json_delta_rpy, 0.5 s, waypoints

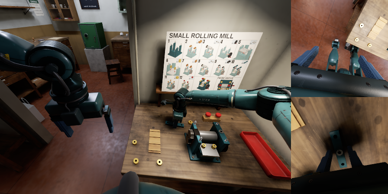R 515 -238 19, 0 0 -100, 94 -34 0, 42. L 330 130 270, -1 0 -100, 0 -100 0, 110. Base. Camera 115 -10 549, 78 -9 -61, -12 -99 0

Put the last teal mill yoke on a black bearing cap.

{"right": {"position": {"x": 0.0, "y": 0.0, "z": -4.0}, "rotation": {"roll": 0.0, "pitch": -0.1, "yaw": 0.0}, "grip": 0.00}, "left": {"position": {"x": -0.3, "y": -0.1, "z": 0.2}, "rotation": {"roll": 0.3, "pitch": -0.5, "yaw": 0.0}}, "base": {"forward": 0.0, "left": -0.4, "turn_left": 0.0}}
